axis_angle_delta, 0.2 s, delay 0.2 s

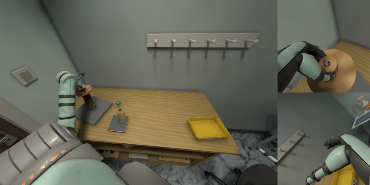R 429 -272 308, 68 72 11, 73 -68 -4, 81, tips 13 -10 103, 18 89 104, 3 90 105. L 289 689 257, 42 5 -91, 12 -99 1, 40, tips 13 -14 104, 18 -67 105, 4 -67 105. Base. Head 33 40. Camera 82 47 677, 62 42 -67, 54 -84 -2

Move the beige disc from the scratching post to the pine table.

right position: 0.0 0.1 0.0
left position: 0.1 0.1 1.6; rotation: -0.98 0.19 0.11 0.2; gripper: 2.5; thumb: 0.1 -1.7 -0.3; index: 0.0 1.2 -0.1; middle: 0.0 1.0 -0.2
base: 0.0 0.0 0.0
head: -0.1 0.0
